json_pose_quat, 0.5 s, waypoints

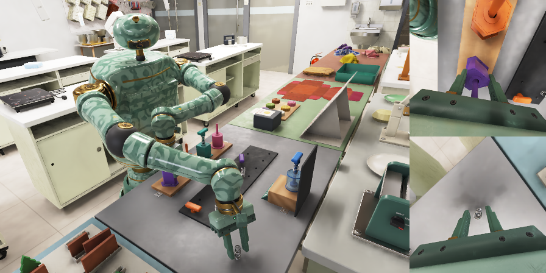R 712 -287 30, 26 -13 -96, -44 -90 0, 35. L 349 -151 65, 0 0 -100, 100 0 0, 46. Base. Camera 943 -707 616, -54 71 -46, 81 59 -5
{"right": {"position": [0.712, -0.287, 0.030], "rotation": [0.032, 0.964, -0.222, 0.142], "gripper": 0.035}, "left": {"position": [0.349, -0.151, 0.065], "rotation": [0.001, -0.708, -0.706, -0.002], "gripper": 0.046}, "base": [0.000, 0.000, 0.000]}

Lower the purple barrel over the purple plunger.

{"right": {"position": [0.711, -0.287, 0.031], "rotation": [0.036, 0.964, -0.222, 0.144], "gripper": 0.010}, "left": {"position": [0.349, -0.152, 0.062], "gripper": 0.060}}
